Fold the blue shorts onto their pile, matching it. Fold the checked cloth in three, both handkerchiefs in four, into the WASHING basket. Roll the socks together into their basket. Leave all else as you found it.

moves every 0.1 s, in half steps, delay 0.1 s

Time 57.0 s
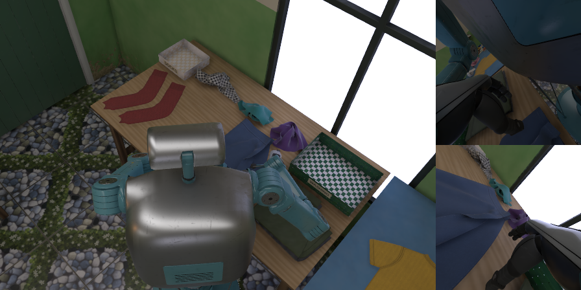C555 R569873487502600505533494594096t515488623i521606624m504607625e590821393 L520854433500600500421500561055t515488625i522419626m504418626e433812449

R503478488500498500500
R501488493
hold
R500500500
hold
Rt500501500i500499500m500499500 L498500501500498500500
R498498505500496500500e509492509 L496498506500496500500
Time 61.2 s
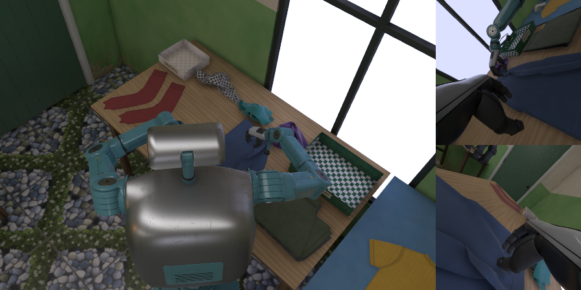C555 R547869517488599512430483570019t516529625i521562625m504562625e592810430 L481846496500600500406500466055t515488625i522419626m504418626e397803452

R499518498501492502500t500504499i500497499 L491500509501488502500
R498524496501496502500t500511497i500493498m500496499 L492500506500490500500
R496526495503496503500t500502500i500499500m500499500 L494500505500492500500
R497526493t500506498i500497499m500498499 L495500504500494500500
R499522494501498502500t499497501i500502501m500500501 L499500503500494500500
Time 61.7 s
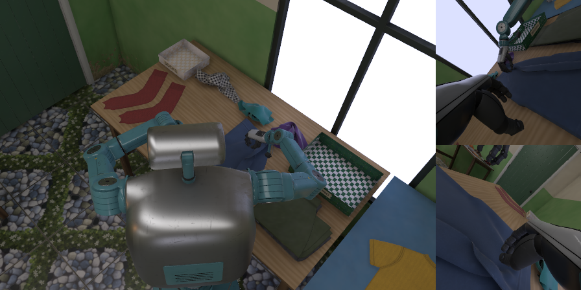C555 R546874517485598513426480564003t516538623i521556624m504557625e590813431 L479846498500600500410500457055t515488625i522419626m504418626e396803452

R500516496t500502500i500499500m500499500
Rt501507498i500495499m500497499 L500500500
R500502500t500499500i501500500m500499500
Rt499497501i500502501m500501500
Rt499495502m500502501
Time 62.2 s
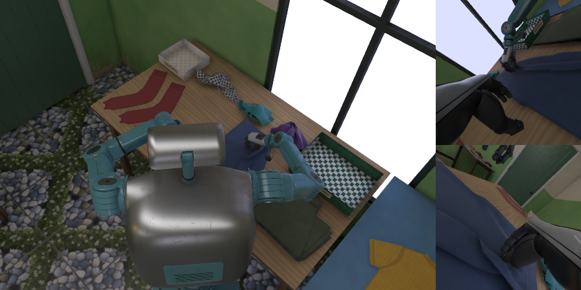C555 R546878516484598513426479564000t516540623i521555624m504556625e588815430 L479846498500600500411500454055t515488625i522419626m504418626e396804452

hold
hold
hold
R499500494501498502500
R500500485501496502500
R501502478501496502500
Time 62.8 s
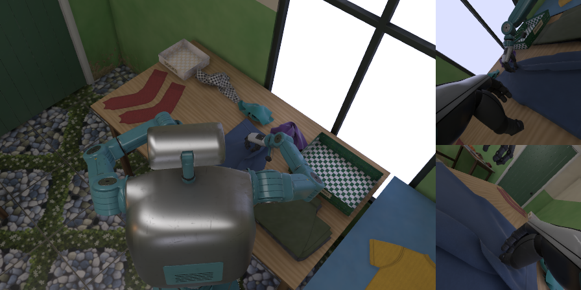C555 R546878515483598514425479563006t515536625i521557626m504557625e589815429 L479846498500600500411500454055t515488625i522419626m504418626e395804452

R502502471501494502500
R500500467503492501500e520492477
R499500465503492501500
R498500466501494502500
R495502465501494502500
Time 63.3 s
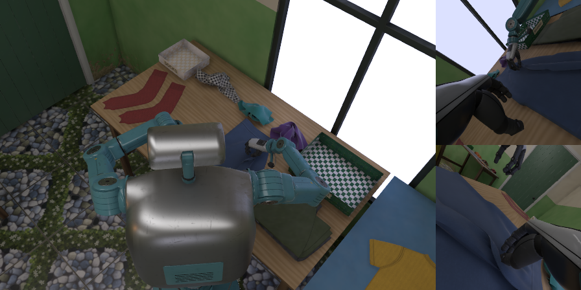C555 R546878506482597514422477558006t515536625i521557626m504557625e593814423 L479846498500600500411500454055t515488625i522419626m504418626e395804452

R495502465501492502500
R493500466501490502500
R493500466501490502500
R490502465499490503500
R489502467498490501500
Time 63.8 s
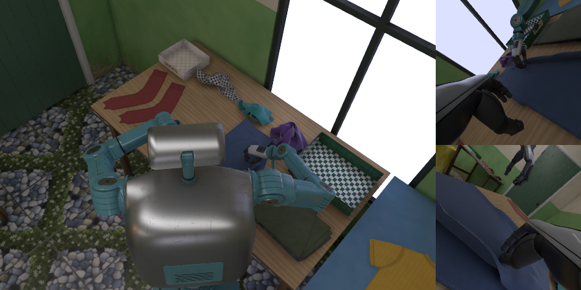C555 R544878497479597513418475551006t515536625i521557626m504557625e596813417 L479846498500600500411500454055t515488625i522419626m504418626e395804452

R488500468500492500500
R487500466500492500500
R487500466501490502500
R487500466501490502500
R488500468501490502500
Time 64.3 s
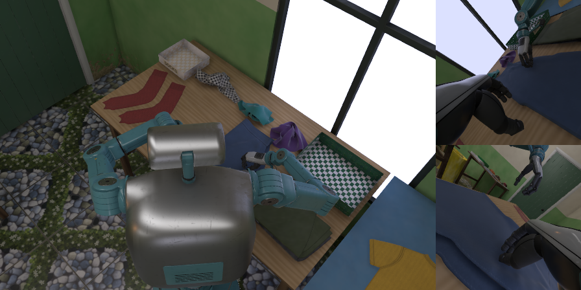C555 R541878488477597512414474544006t515536625i521557626m504557625e598812413 L479846498500600500411500454055t515488625i522419626m504418626e395804452

R488500468500490500500
R485502467498490501500
R485502467500492500500
R485500467500492500500
R485500467500492500500
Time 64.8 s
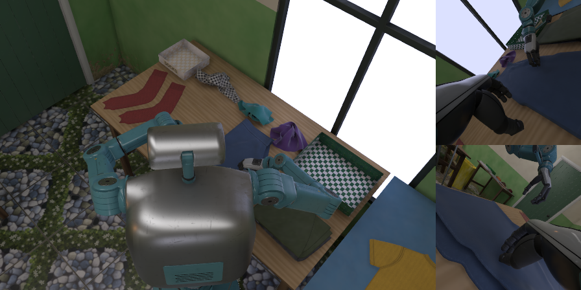C555 R537878479476597510411474536006t515536625i521557626m504557625e600810410 L479846498500600500411500454055t515488625i522419626m504418626e395804452

R486500469500492500500
R486500469500492500500
R484500470498492501500
R483500468498492501500
R483500468500492500500
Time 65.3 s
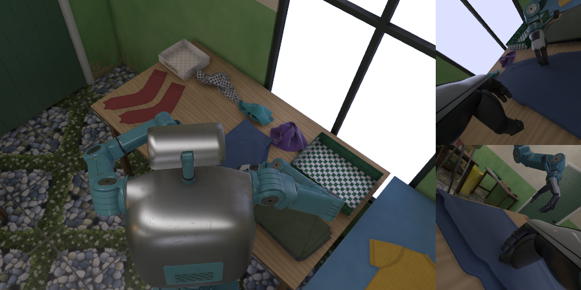C555 R533878471475597508408474530006t515536625i521557626m504557625e601809407 L479846498500600500411500454055t515488625i522419626m504418626e395804452

R483500468500490500500
R484500470500490500500e505492497
R485500472500492500500
R486500474500494500500
R488500479500494500500
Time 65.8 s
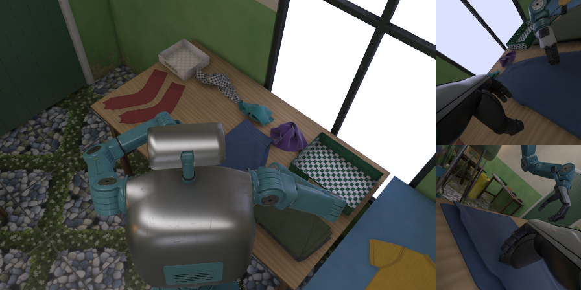C555 R528878463475597506406474523006t515536625i521557626m504557625e602808405 L479846498500600500411500454055t515488625i522419626m504418626e396804452

R491500484
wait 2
R500500500
hold
R500498500t500499500i500501500m500501500 Li500499500
R503492501499506498500 L503502503500496500500
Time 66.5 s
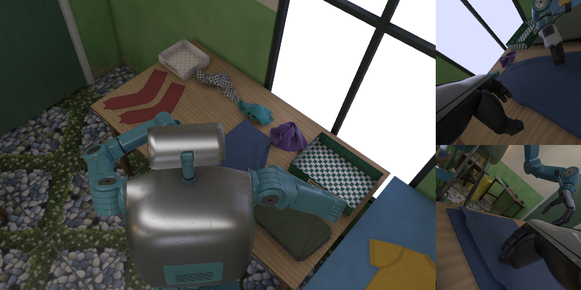C555 R527878461475597506406474521006t515536624i521557626m504557625e602808405 L479846498500600500411500454055t515488625i522419626m504418626e396804452

R503484503499512498500t500498500i500502500m500502500 L507504506500494500500t500501500m500499500
R506476504498520496500t500497500i500503500m500503500 L512506508500494500500
R509470505497526495500i500502500m500502500 L515508509500492500500t500502500i499498500m500498500
R511466506497532495500t500495500i500505500m500504500 L518510510502490499500
R510464507497534495500t500498500i500502500m500502500 L519510509502490499500m500498500e516502506
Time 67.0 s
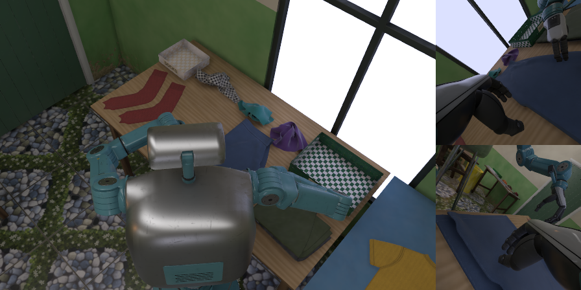C555 R529873462480598508410478537012t515533624i521560626m504560625e606803404 L482848500500600500414500449057t515489625i521417626m504417625e398804452

R507470506496534495500t500494500i500506500m500506500 L518510510500488500500i500499500
R506476508496534495500t500498500i500502500m500502500 L518510510500488500500
R509482509496534495500t501494500i500506500m500506500 L517512508500492500500
R509486509497534497500t501498500i500501500m500501500 L517510508500494500500
R509490509497536497500t500494500i500505500m500506500 L517510508500494500500
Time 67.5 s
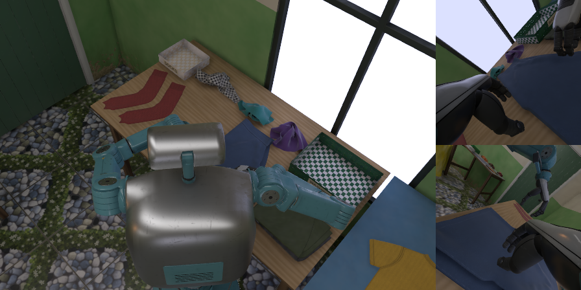C555 R532865464487599510427484566026t515527625i521567625m504567625e605804394 L487851503500600500419500441059t515490625i521416626m504416625e404806453

R509492511494536496500t500499500i500501500m500502500 L517512508500494500500
R509492511494534496500t500495500i500506500m500506500 L517512508500494500500
R507492510495534498500t500498500i500502500m500501500 L517512508502494499500
R507492510495534498500t500494500i500506500m500505500 L516512506502494499500
R507492510495534498500t500498500i500501500m500501500 L514512507500494500500
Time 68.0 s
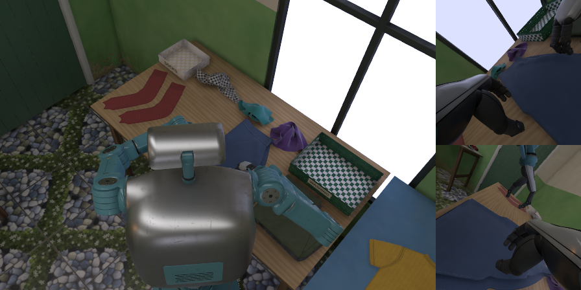C555 R534863466492599508449489585034t515523624i521571626m504571625e596813386 L491854504500600500422500437059t515490625i521416626m504416625e408807453

R509494511497534497500t500494500i500505500m500506500 L516512506500494500500
R507494510495534498500t500498500i500501500m500501500 L516514506500494500500
R507494510494534496500t500494500i500506500m500506500 L515514504500494500500
R507494510494534496500t500499500i500502500m500501500 L513514505500494500500
R507496510494534496500t500494500i500506500m500506500 L513514505500494500500
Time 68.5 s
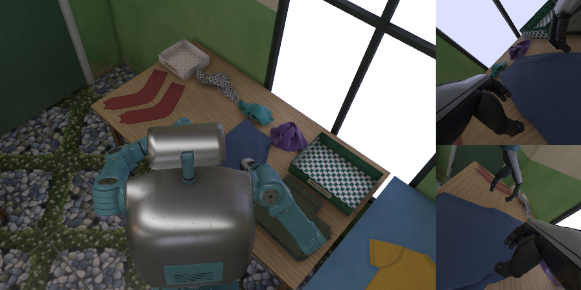C555 R537862469497600505481495598047t515516625i521578626m504578626e581825382 L495858506500600500426500432059t515490625i521416626m504416625e414808453

R507498510495534498500t500498500i500501500m500501500 L515512504500496500500
R507500510497532497500t500494500i500505500m500505500 L512512503501496502500
R506500508497530497500t500498500i500501500m500501500 L512512501502494499500
R505498506497524497500t500496500i500504500m500504500 L507510501
R504498505497516497500i500503500 L505508502500498500500
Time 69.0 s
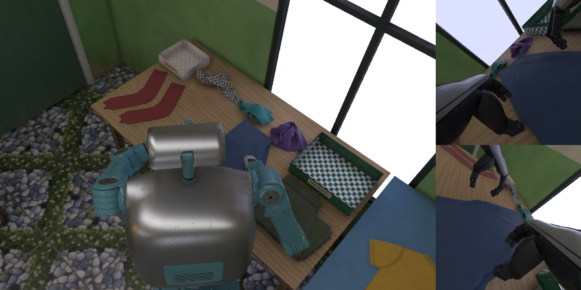C555 R538861471499600501507499600055t515512625i521581626m504581626e571831384 L498860507500600500429500429059t515490625i521416626m504416625e418809453

R503500503497508499500
hold
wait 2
R498500501
L498500501500498500500 B500500499
R496500502 L496500502 B500501498
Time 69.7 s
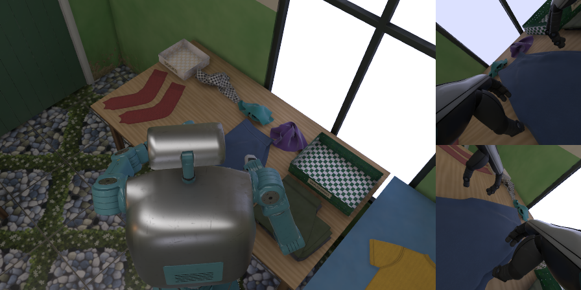C555 R539861472500600500513500599059t515510625i521584626m504584626e568833385 L499861507500600500430500429059t515490625i521416626m504416625e419810453

R497500503 L496500502 B500501497
R495500504500498500500 L494500501500498500500 B500500496
R494500507 L492500502 B499500495
R494500507500496500500 L491500504500498500500 B499501494
R493500508 L486500504500496500500 B499501492
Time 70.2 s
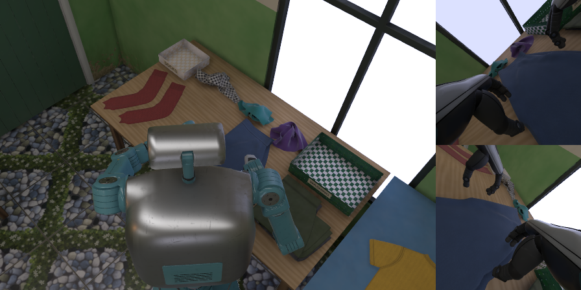C555 R539861472500600500513500599059t515510625i521584626m504584626e567833385 L499861507500600500430500429059t515490625i521416626m504416625e419810453

R491500509500496500500 L485500505 B499501491
R490500511500496500500 L486500504500496500500 B499501491
R490500511500496500500 L485500505500496500500 B499501490
R488500512500496500500 L481500507500496500500 B498501489
R486500513500494500500 L479500507500494500500 B498502488
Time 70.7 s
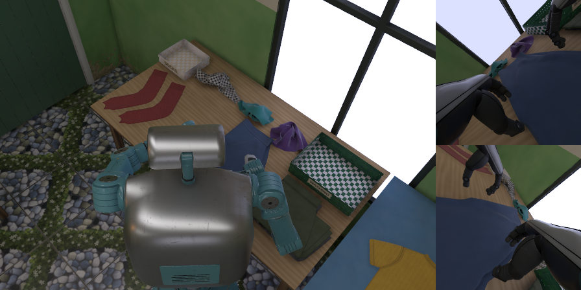C555 R539861472500600500513500599059t515510625i521584626m504584626e566834385 L498861507500600500430500429059t515490625i521416626m504416625e418810455

R484500514500494500500 L481500507500494500500 B498502487
R485500516500494500500 L479500507500494500500 B498501486
R486500517500494500500 L477500508500494500500 B498501486
R484500518500494500500 L475500507500494500500 B498502485
R480500518500494500500 L473500508500494500500 B498502484
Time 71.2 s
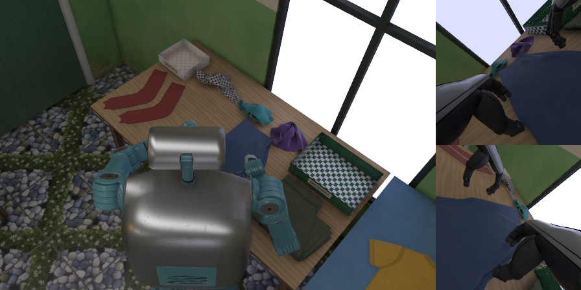C555 R539861472500600500513500599059t515510625i521584626m504584626e564836384 L499861507500600500430500429059t515490625i521416626m504416625e417811456

R480500518500492500500 L471500509500492500500 B498502483
R482500519500492500500 L472500511500492500500 B498502482
R481500522500492500500 L471500509500492500500 B498502481
R477500522500492500500 L469500510500492500500e477496502 B497502481
R477500522500492500500 L467500511500492500500 B497503480
